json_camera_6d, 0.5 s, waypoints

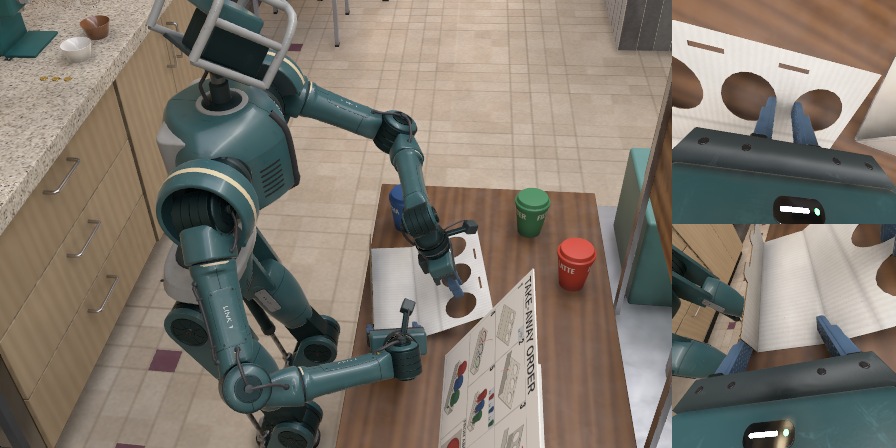R 120 223 1650, -4 -14 99, 100 -6 3, 86. L 263 137 1687, 44 69 57, -1 64 -77, 23. Base. Camera 1250, -6 -77 -64
{"right": {"position": [0.120, 0.223, 1.650], "rotation": [-0.053, -0.988, -0.144, 0.998, -0.058, 0.027], "gripper": 0.086}, "left": {"position": [0.263, 0.137, 1.687], "rotation": [0.896, -0.334, -0.294, -0.014, 0.640, -0.769], "gripper": 0.023}, "base": [0.000, 0.000, 0.000]}

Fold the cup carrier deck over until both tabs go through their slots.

{"right": {"position": [0.120, 0.234, 1.657], "rotation": [-0.021, -0.993, -0.118, 0.999, -0.026, 0.041], "gripper": 0.085}, "left": {"position": [0.223, 0.112, 1.666], "rotation": [0.696, -0.545, -0.468, -0.017, 0.638, -0.770], "gripper": 0.000}, "base": [0.000, 0.000, 0.000]}
